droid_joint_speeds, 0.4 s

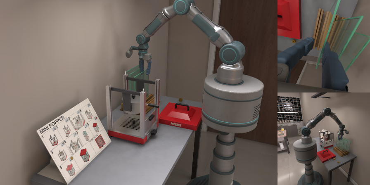R joints -6 47 88 0 45 86, 648 70 277, 0 0 -100, 98 18 0, 30. Torso joints 310. Base. Camera -589 1619 959, 59 -71 -39, -77 -64 0

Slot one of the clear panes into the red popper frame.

[0.00, 0.00, 0.00, 0.00, 0.00, 0.00, 0.97, 0.000, 0.000, 0.000, 0.000]
